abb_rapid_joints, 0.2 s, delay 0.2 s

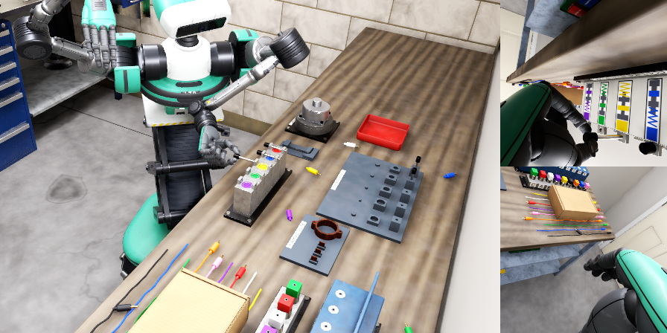R joints 153 58 -80 99 -80 109 -138, 429 -253 1239, 0 0 -100, 100 0 0, 96, tips 15 -12 123, 21 106 124, 4 106 125, -13 107 122, -28 104 102. L joints 136 13 -125 124 30 -93 -11, 549 51 976, 83 47 31, -53 47 71, 1, tips 16 -35 124, 16 -58 125, 7 -45 63, -10 -43 56, -22 -42 51. Torso joints 153. Base. Camera 1647 -268 1744, -78 26 -57, 27 96 7
T_ROB_R: MoveAbsJ [152.8,58.4,-79.7,98.7,-80.5,108.9,-137.6], vmax, fine, tool0;
T_ROB_R: g_MoveTo 96.0;
T_ROB_R: Set_thumb [15.0,-12.1,123.1];
T_ROB_R: Set_index [21.1,105.7,124.2];
T_ROB_R: Set_middle [4.0,106.3,125.3];
T_ROB_R: Set_ring [-12.5,106.7,121.6];
T_ROB_R: Set_little [-28.1,104.4,102.2];
T_ROB_L: MoveAbsJ [135.5,12.9,-125.3,124.1,29.9,-92.7,-10.6], vmax, fine, tool0;
T_ROB_L: g_MoveTo 1.2;
T_ROB_L: Set_thumb [15.9,-34.9,124.0];
T_ROB_L: Set_index [15.9,-57.6,125.3];
T_ROB_L: Set_middle [6.8,-44.5,63.1];
T_ROB_L: Set_ring [-10.3,-43.1,56.2];
T_ROB_L: Set_little [-22.0,-41.9,50.9];
Set_torso [153.1];
Set_base [0.0,0.0,0.0];

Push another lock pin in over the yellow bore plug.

T_ROB_R: Set_thumb [14.9,-12.0,123.1];
T_ROB_L: MoveAbsJ [136.7,16.7,-126.6,125.3,27.9,-88.7,-11.3], vmax, fine, tool0;
T_ROB_L: g_MoveTo 0.0;
T_ROB_L: Set_thumb [17.1,-45.9,120.1];
T_ROB_L: Set_index [17.6,-46.7,121.4];
T_ROB_L: Set_ring [-10.6,-42.6,56.0];
T_ROB_L: Set_little [-21.6,-41.9,50.7];
Set_base [0.1,-0.1,0.0];
